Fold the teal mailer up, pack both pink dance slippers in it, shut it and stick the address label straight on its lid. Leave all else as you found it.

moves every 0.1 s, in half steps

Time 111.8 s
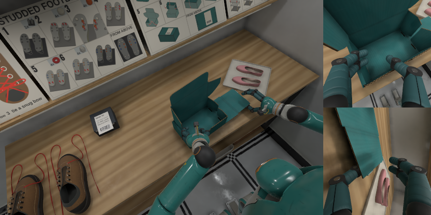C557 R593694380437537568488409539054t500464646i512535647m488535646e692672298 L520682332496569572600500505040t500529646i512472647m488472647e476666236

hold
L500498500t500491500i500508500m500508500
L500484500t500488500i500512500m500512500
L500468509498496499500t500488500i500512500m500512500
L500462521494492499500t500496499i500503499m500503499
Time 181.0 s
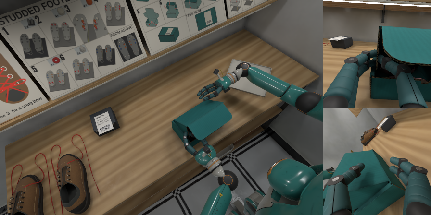C557 R534676372415527456482565574058t500462645i512537647m488537647e638659345 L513679325444505583583500556000t500507645i512494647m488493646e508684212

R481518478
R493512486
hold
R501502498
hold
hold
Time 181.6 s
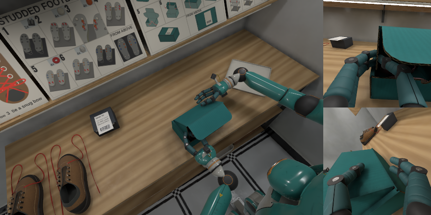C557 R531678368414527456483565574058t500462645i512537647m488537647e637661344 L513679325444505583583500556000t500507645i512494647m488493646e508684212

hold
R502500501498500499500 Lt500481489i500521489m500511495
Lt500491496i500510496m500505498
R503502499497502498500 Lt500501500i500499500m500499500
R506502499 L501502498t500502500i500498500m500498500
R506502499497502498500 L507500490t500503500i500497500m500497500
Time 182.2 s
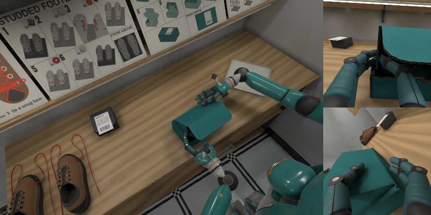C557 R532679368414528457484566573058t500462645i512537647m488537647e638661343 L513679324444505583583500556001t500510645i512491647m488491646e508684212

R503500499496502499500 L514498478t500503500i500497500m500496500e522512476
L529494455t500510500i500489499m500491500e557526446
R501502498498500499500 L541490434t500510500m500491500e564524427
L535488428496506502500
L519490434492518505500
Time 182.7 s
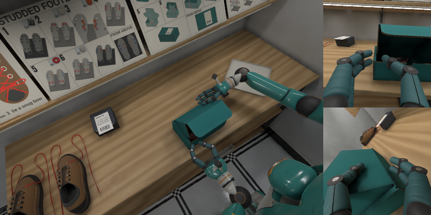C557 R533678368414527457485568572058t500462645i512537647m488537647e639661343 L522677309448507585585502552021t500520645i512481646m488482646e518688197

R500502500 L484492451484534506500e431446415
L456488469477550509500e398412415
L448478485480556516500e383384431
Rt500501500 L453466495485556523500e386368455
L475454498491554532500e403364477
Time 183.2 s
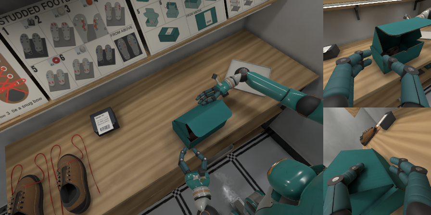C557 R533678368414527457486568572058t500462645i512537647m488537647e639661343 L512671304489519598597523506023t500521645i512480646m488481646e492662178

L499448494498552539500e420368491
L516448494502552542500e440380501
L530454498504550541500e454402515
L554468523513546539500
L576488547520544535500
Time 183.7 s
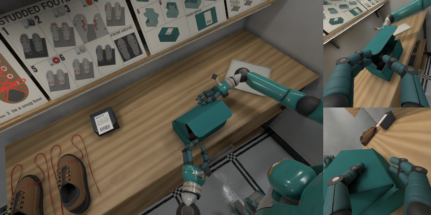C557 R533679368414527456486568572058t500462645i512537647m488537647e639661343 L522659306528517595574558468023t500521645i512480646m488481646e476635182

R500500500 L590498563524540530500
L594508568520532525500
L586514566513520516500
L572520559507510507500
L547530545
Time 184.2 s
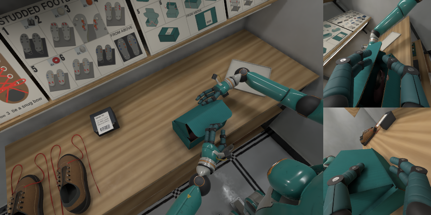C557 R533678368414527457486568572058t500462645i512537647m488537647e639661343 L545663324546510588556574463023t500521645i512480646m488481646e475648209

L521538533
L501544524
L489546521m500500501
L483542527
L480536530m500500501
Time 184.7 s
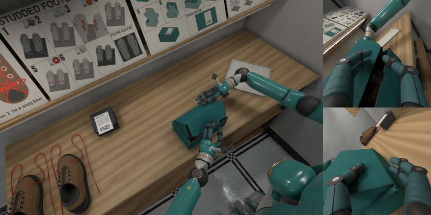C557 R533679368414528457486568572058t500462645i512537647m488537647e639661343 L544674331546510588556574463024t500521645i512480646m488480647e481658214

L481526528
L486516522
L491508513
hold
hold
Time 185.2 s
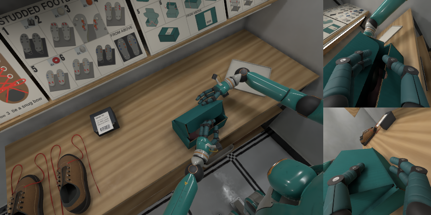C557 R533678368414527457485568572057t500462645i512537647m488537647e639661343 L542677335546510588556574463023t500521645i512480646m488480647e483660217

hold
R500500500503500502500 L499504497
R500500500505498503500t500500501 L500510493499502502500m500500499
R501502498509496504500 L502512494
R502504497511496505500 L503510495
R502506497513496506500t500499500 L503510495m500498500
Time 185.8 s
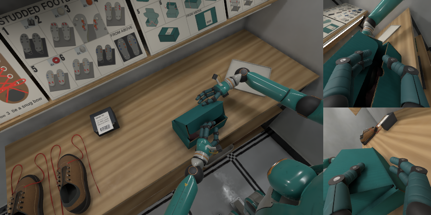C557 R533678368414527456482563575057t500462646i512537647m488537647e639662343 L542679333546511588555574462023t500521645i512480646m488481646e483661215

R502506494514496507500 L503508495
R502508494514496507500 L503506495m500497501
R502510494516496505500 L504504493
R503510495516494505500 L507506490
R503510495514494507500 L508506488m500496502
